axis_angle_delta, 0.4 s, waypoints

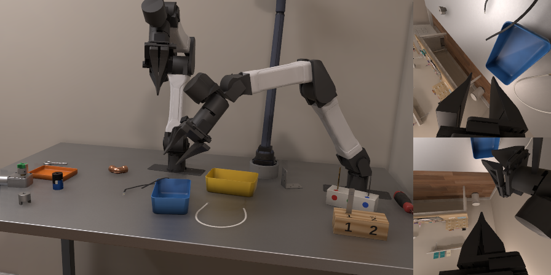R 363 -246 314, 65 25 -72, -39 92 -3, 0. L 365 -201 141, 52 -45 -73, -29 72 -64, 41. Camera 1321 158 434, -94 -26 -23, -28 96 3

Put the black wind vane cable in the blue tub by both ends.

right position: 0.0 0.0 0.0
left position: 0.1 -0.1 -3.5; rotation: -0.69 0.28 0.67 1.9
